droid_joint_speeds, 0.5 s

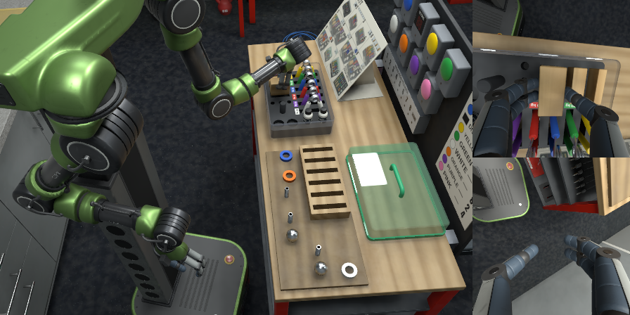R joints 3 -50 138 0 -108 0, 170 -224 957, 35 -2 -94, 94 -4 35, 40, tips 0 -29 145, 12 28 146, -12 28 146. L joints 46 5 97 -44 -84 -129, 303 596 963, -22 4 -97, -24 97 9, 33, tips 0 25 145, 12 -25 146, -12 -25 147. Torso joints 768. Base. Camera 468 -673 2077, -18 60 -78, 98 21 -6

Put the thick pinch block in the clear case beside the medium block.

[0.00, 0.00, 0.00, 0.00, 0.00, 0.00, 0.68, 0.000, 0.000, 0.000, 0.000, 0.000, 0.000, 0.000, 0.000, 0.000, 0.00, -0.01, -0.05, 0.01, 0.05, 0.04, 0.85, 0.000, 0.000, 0.000, 0.000, 0.000, 0.000, 0.000, 0.000, 0.000, 0.000, 0.000, 0.000, 0.000]
